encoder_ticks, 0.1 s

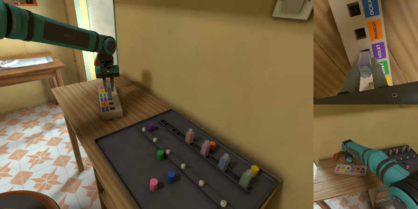R joints -14 6 103 0 71 -52, 686 156 865, 0 0 -100, -91 41 0, 21. Camera 289 -605 1278, 60 61 -51, 73 -68 5
1888,2118,3217,2046,2856,1461,21

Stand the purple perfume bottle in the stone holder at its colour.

1889,2118,3220,2046,2852,1460,16
